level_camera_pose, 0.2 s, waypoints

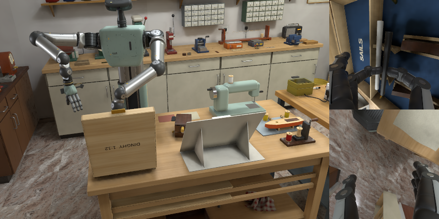R -634 725 1707, 1 100 -1, 66 -1 -75, 126, tips 0 -75 145, 23 74 147, 0 74 147, -23 74 147. L -278 853 1404, 12 82 -56, -17 57 80, 7, tips 0 15 128, 23 -82 143, 0 -10 131, -23 -91 139. Base. Camera 1675, -2 41 91, 100 4 0
R342681677501600499566499425126t500500500i500500500m500500500r500500500 L431713601512582444483557580007t500500500i500500500m500500500r500500500 B500500500

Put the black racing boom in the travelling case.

L431715601512582444483557580000t500497499i500499500m500505498
